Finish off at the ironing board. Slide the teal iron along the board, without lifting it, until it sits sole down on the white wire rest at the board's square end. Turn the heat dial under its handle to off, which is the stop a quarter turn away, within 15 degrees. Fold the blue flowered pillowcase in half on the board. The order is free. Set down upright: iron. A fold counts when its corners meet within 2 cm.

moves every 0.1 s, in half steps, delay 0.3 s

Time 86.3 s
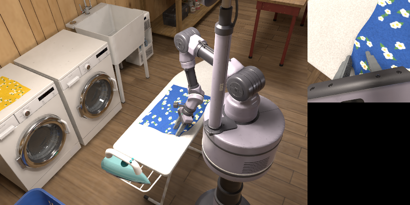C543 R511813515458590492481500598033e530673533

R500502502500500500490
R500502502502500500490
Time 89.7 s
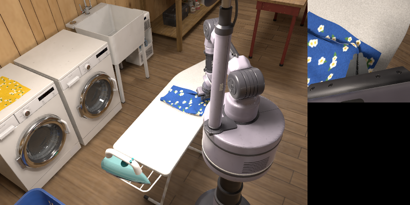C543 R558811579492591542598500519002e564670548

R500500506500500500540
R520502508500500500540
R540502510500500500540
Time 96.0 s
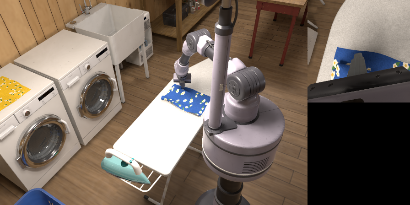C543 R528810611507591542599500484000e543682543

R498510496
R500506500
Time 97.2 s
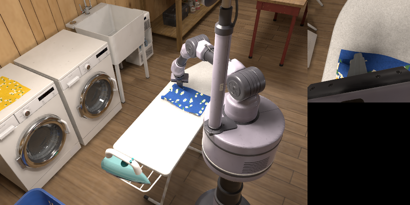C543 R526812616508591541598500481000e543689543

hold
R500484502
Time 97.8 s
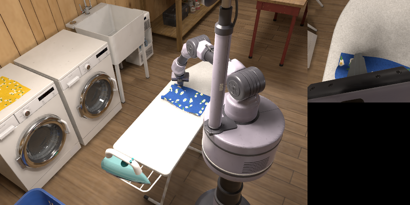C543 R527811618508591542598500481000e544688543

R441490429
R445512429
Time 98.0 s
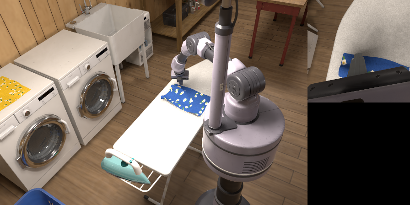C543 R526806617508591542598500481000e543683543

R455530438
R474542460
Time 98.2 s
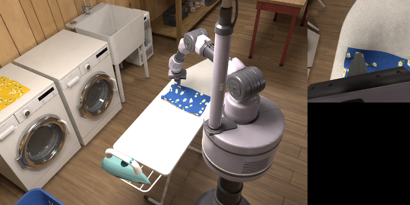C543 R522803613508590542598500481000e539678540

R488542482
R496532492
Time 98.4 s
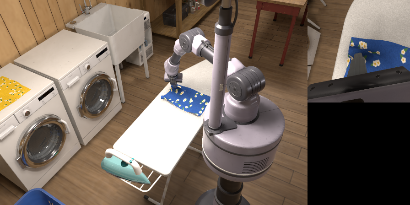C543 R514803604508590542598500481000e534677537

R498518496
R498506498
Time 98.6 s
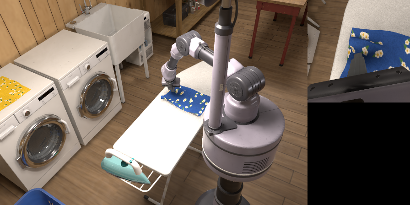C543 R511808599509590542598500481000e531680535

R496502496
R490502488
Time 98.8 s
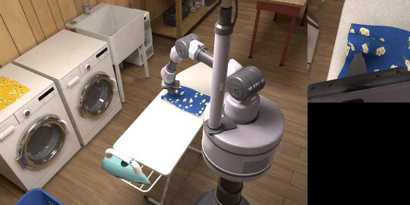C543 R511812598509591542598499481000e531683535

R486500478
R486500476
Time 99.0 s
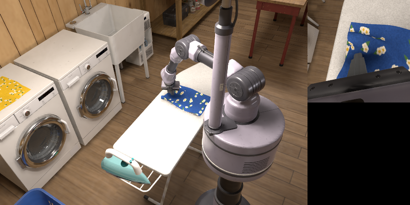C543 R511812598508591542598500481000e530684535

R488502480
hold
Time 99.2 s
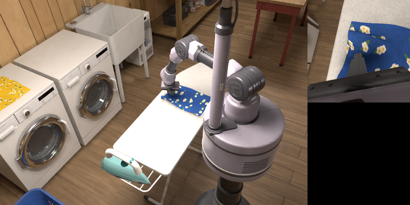C543 R510812597508591542598500481000e530683534

R498500496
hold
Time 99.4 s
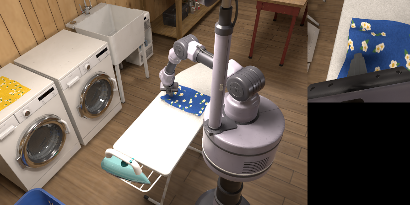C543 R508812595508590542598500481000e528683533

hold
R500490500
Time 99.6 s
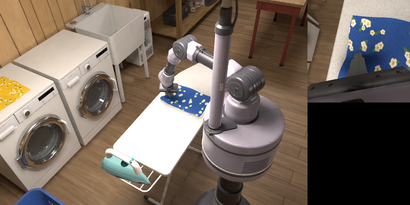C543 R507812593508590542598500481000e528682533

R500474502500500500540
R496454508500500500540
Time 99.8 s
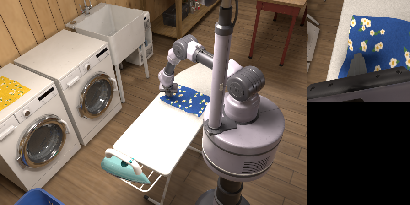C543 R507812593508591542598500481000e527682533

R490436516500500500540
R488426518498502500540
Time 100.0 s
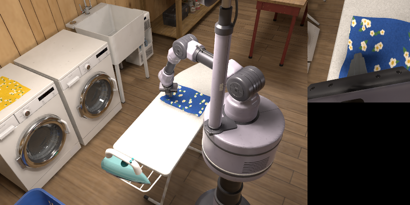C543 R507811593508591542598500481000e528681533

R488426518498502500540
R488426520500500498540
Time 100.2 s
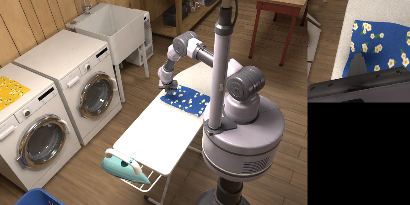C543 R506805594508590542598500481000e528677532

R490430518500500498540
R492458510
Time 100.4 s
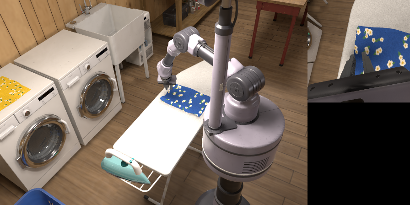C543 R505796596508591541598500481031e529671532

R498486504
R500500502
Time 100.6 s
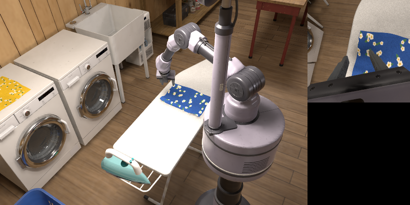C543 R504788598508591542598500481070e530666531

hold
hold
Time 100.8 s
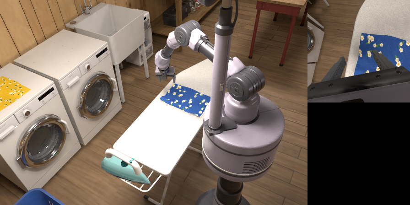C543 R503785599508591541598500481080e530663530

hold
hold
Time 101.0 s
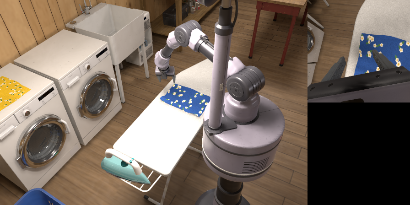C543 R503785599508591541598500481080e530663530

hold
hold
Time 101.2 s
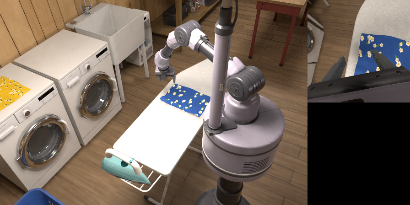C543 R503785599508591541598500481080e530663530

hold
hold
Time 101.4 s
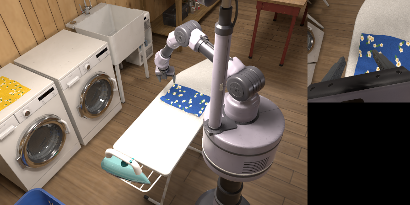C543 R503785599508591541598500481080e530663530

hold
hold
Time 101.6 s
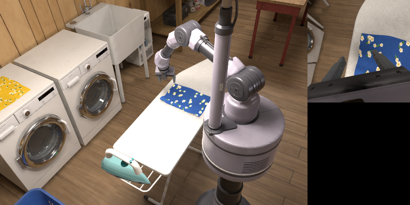C543 R503785599508591541598500481080e530663530

done
